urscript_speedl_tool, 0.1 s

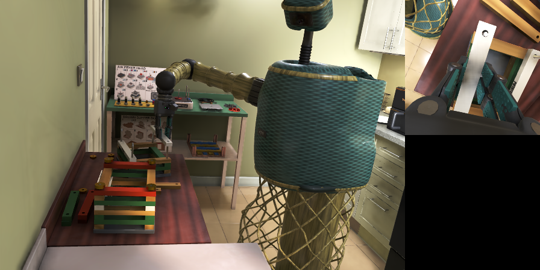R -132 460 1500, 3 99 -15, -91 -4 -41, 27. Base. Camera 626, 2 29 96, 100 -9 0

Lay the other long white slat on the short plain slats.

speedl(in_tool([-0.023, 0.006, 0.097, 0.15, 0.14, 0.02]), a=5)
rq_move(255)
set_base([0.000, 0.000, 0.00])
